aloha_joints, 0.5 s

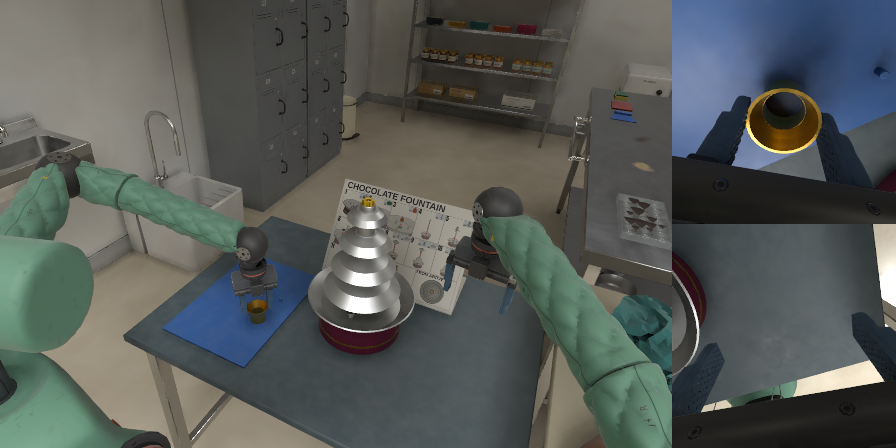R joints 110 67 -95 106 -79 100 -134, 709 -444 272, 0 0 -100, -12 -99 0, 110. L joints 102 39 -109 120 92 -75 -53, 645 84 50, 1 0 -100, 74 -67 1, 56. Torso joints 477. Base. Camera -51 -490 885, 76 37 -54, 46 -89 3
[1.777, 0.679, -1.899, 2.089, 1.600, -1.315, -0.921, 0.51, 1.928, 1.175, -1.666, 1.857, -1.378, 1.747, -2.333, 1.00, 0.477, 0.000, 0.000, 0.000]

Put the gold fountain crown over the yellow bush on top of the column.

[1.806, 0.676, -1.896, 2.090, 1.630, -1.323, -0.925, 0.42, 1.928, 1.175, -1.665, 1.857, -1.378, 1.747, -2.334, 1.00, 0.477, 0.000, 0.000, 0.000]
